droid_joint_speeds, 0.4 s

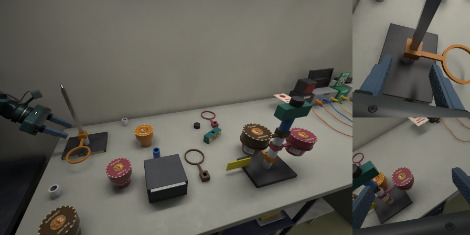R joints 125 85 -95 124 -103 68 37, 474 -351 1202, 82 6 -57, 8 -100 0, 110. L joints 76 71 -88 41 -37 83 -99, 485 556 948, 38 -63 -68, -86 -51 -1, 54. Torso joints 397. Base. Head 14 34. Camera 115 22 1343, 80 20 -57, 25 -97 0

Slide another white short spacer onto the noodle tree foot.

[0.00, 0.00, 0.00, 0.00, 0.00, 0.00, 0.00, 0.00, 0.07, -0.03, 0.01, -0.02, -0.01, 0.06, 0.07, 0.51, -0.001, 0.000, 0.000, 0.000, 0.00, 0.00]
